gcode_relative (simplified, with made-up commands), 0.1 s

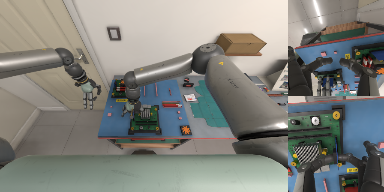R 421 68 85, -2 5 -100, 0 100 5, 4, tips 0 -12 128, 23 78 145, 0 9 130, -23 80 144. L 526 330 134, -5 -17 -98, 96 -26 -1, 16, tips 0 18 129, 23 -103 129, 0 -16 131, -23 -101 130. Base. Head 0 54. Camera 128 2 691, 58 0 -81, 0 -100 0

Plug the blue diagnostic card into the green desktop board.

T1 G91 G1 X0.0 Y-0.2 Z3.0 A0.0 B0.0 C0.0 S0.0
T2 G91 G1 X0.0 Y0.0 Z0.0 A0.0 B0.0 C0.0 S15.9
